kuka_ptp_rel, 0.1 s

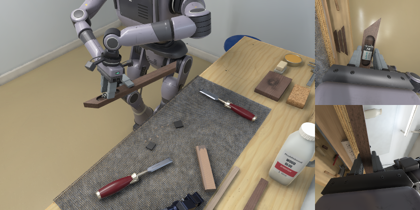R joints 71 -6 -106 64 -108 -20 -86, 462 258 47, 22 97 0, -3 0 100, 27. L joints 105 41 -107 87 -87 71 34, 556 236 76, 26 -5 -96, -20 -98 0, 36. Torso joints 369. Camera 958 821 677, -55 -46 -70, -64 77 -1

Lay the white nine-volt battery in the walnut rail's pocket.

R: PTP_REL {A1 -0.01, A2 0.03, A3 0.03, A4 0.06, A5 0.02, A6 0.03, A7 -0.07}
R: GRIP(0.3)
L: PTP_REL {A1 0.71, A2 0.14, A3 0.39, A4 0.19, A5 0.44, A6 0.88, A7 -0.05}
L: GRIP(35.9)
